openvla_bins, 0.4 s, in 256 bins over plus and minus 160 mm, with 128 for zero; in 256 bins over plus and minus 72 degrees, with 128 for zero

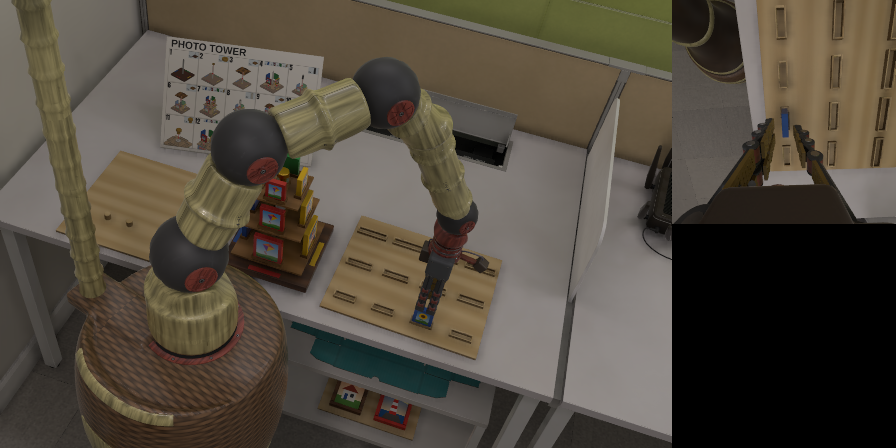R 208 168 1722, -12 68 73, 33 -66 67, 30. Base. Camera 1454, 9 -68 -73

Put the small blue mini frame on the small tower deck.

128 129 129 128 128 128 58 128 128 128
